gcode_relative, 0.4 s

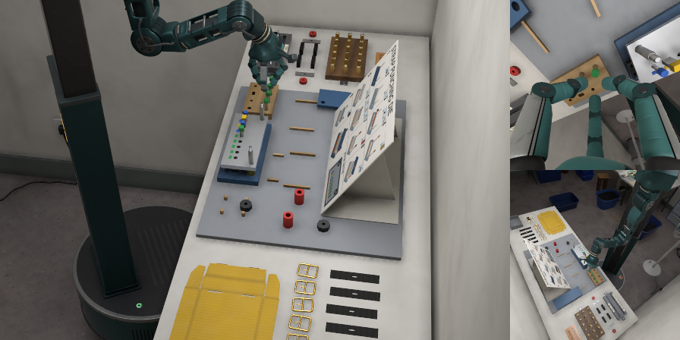R 390 -139 129, 0 0 -100, -100 -1 0, 23, tips 0 -20 152, 17 10 152, -17 10 152. Base. Camera -193 -1729 1358, 24 70 -68, 94 -34 -2

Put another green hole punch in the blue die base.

G91 G1 X0.1 Y0.1 Z-2.7 A-0.1 B0.3 C-0.1 S22.9
